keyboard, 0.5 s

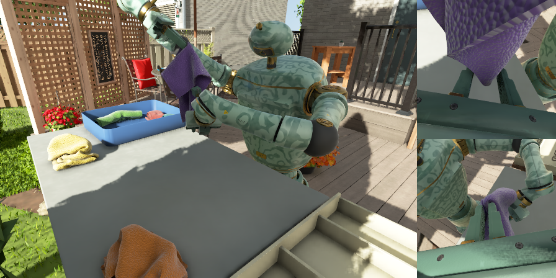R -81 23 824, 76 63 -17, -22 0 -98, 8. L -26 300 800, -13 60 79, 99 0 16, 37. Base. Camera 1232, 0 39 92, 100 -1 0

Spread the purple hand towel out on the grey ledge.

R> x1 L> x13
